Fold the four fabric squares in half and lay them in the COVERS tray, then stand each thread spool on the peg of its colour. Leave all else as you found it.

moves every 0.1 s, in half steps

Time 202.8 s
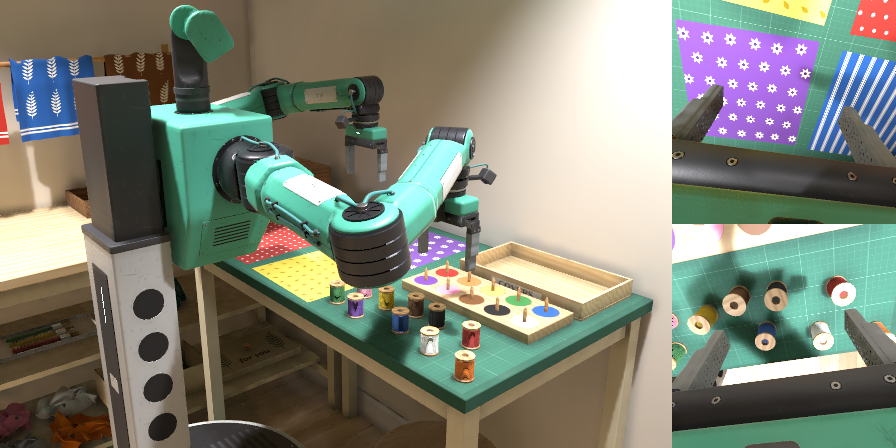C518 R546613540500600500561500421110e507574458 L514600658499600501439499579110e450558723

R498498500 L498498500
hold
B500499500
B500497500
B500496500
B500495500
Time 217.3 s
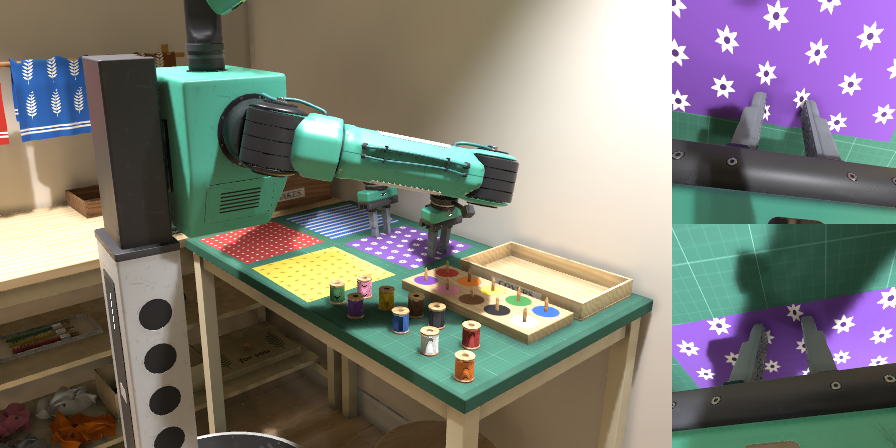C518 R558648639491599510423500436033e565573544 L526647680509599490424500435034e440572726

R500506500500500500496 L500506500500500500494
hold
R500504498500500500493 L498504500500500500495
hold
R498506498500500500495 L498506500500500500494
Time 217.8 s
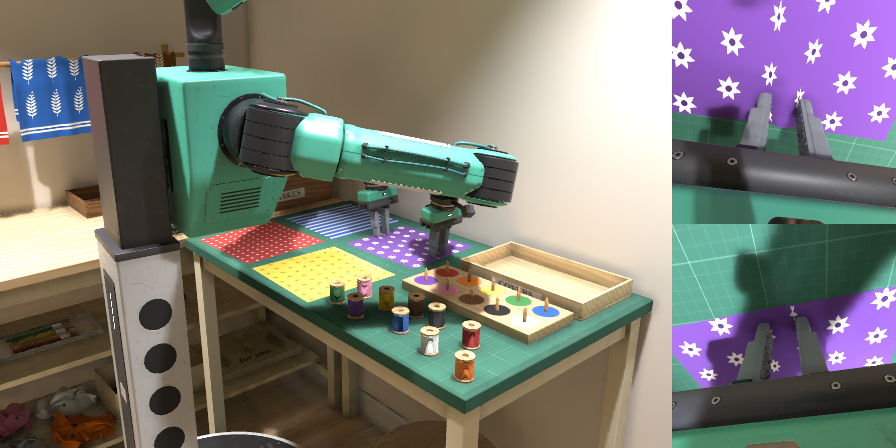C518 R558648639491599510423500436019e565573544 L526647680509599490424500435019e440572726

hold
R498504498500500500494 L498504500500500500494
hold
R500506498502500500496 L498506500500500500496
hold
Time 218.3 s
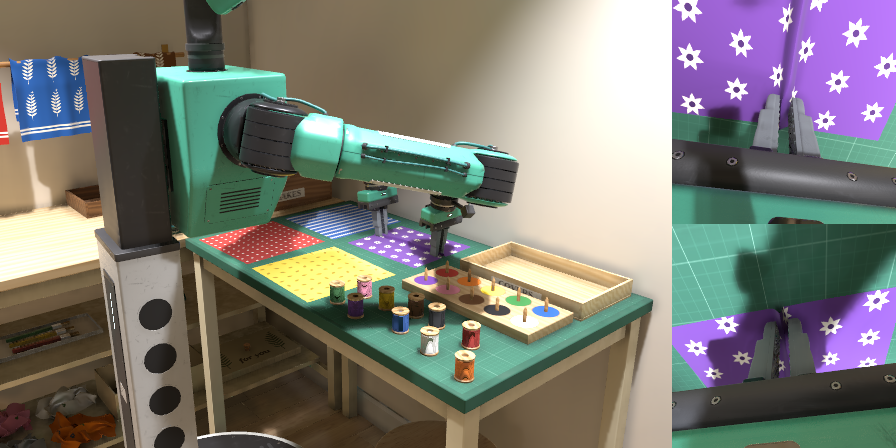C518 R558648639491599511423500436009e565573544 L526647680509599490424500435010e440572726

R500504498500500500497 L498506498500500500497
hold
R500506500500500500495 L498504500500500500495
hold
L498506500
R500504498
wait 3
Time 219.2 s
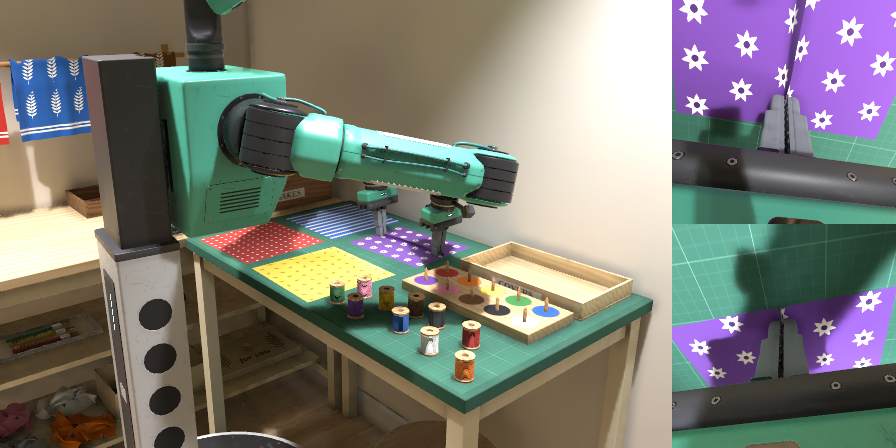C518 R558648639491599510424500436002e565573544 L526647680509599490424500435002e439573726

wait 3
R500498498 L498498500
R500490498 L498492500
R500478500 L500478498
R498466498 L498466498
R496458498 L498458498
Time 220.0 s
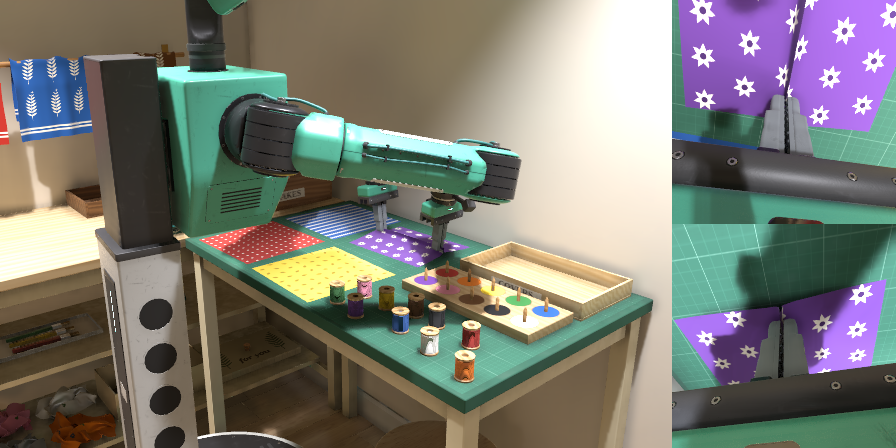C518 R559643639491599511423500436002e566571543 L526642680509599490424500435002e439571726

R498452498 L498452498
R498450498 L498450498
R500450498 L500450498
R500450498 L498450498498502502500
R498450496 L498450498
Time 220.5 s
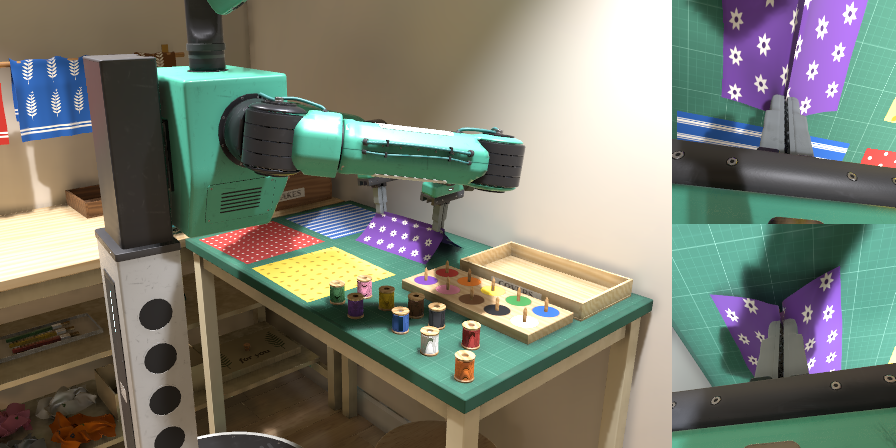C518 R559630639491599511423500436002e567565542 L526629680508599489423499436002e439565728

R500450496 L500450498500500500500
R502450496500502498500 L502450496
R509452491 L509452493502500498500
R513456485502500496500 L515456487
R520460480504500496500 L522460482504502496500
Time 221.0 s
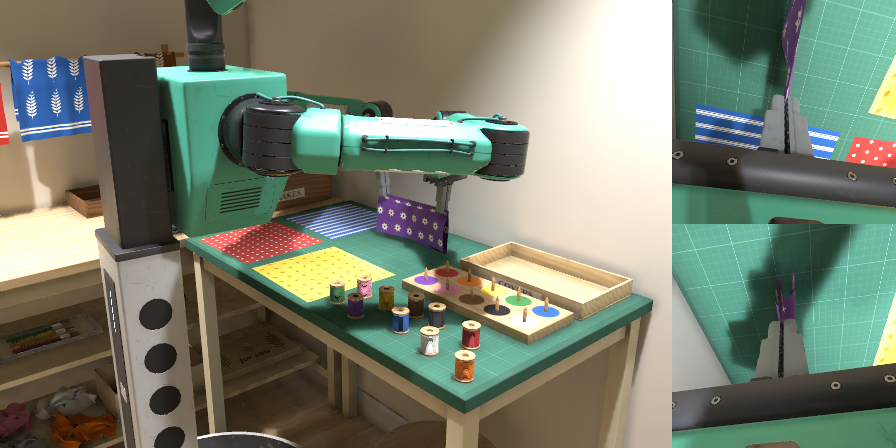C518 R561618637493599512423502436002e568559539 L529617679510599490423501436002e440560728

R526464476504502496500 L526464476504502496500
R528468474502502496500 L528468474504502496500e537480485
R528470474502500496500 L530470476504500494500
R524474478504500496500 L526474480504500494500
R520480480504502496500 L522480482
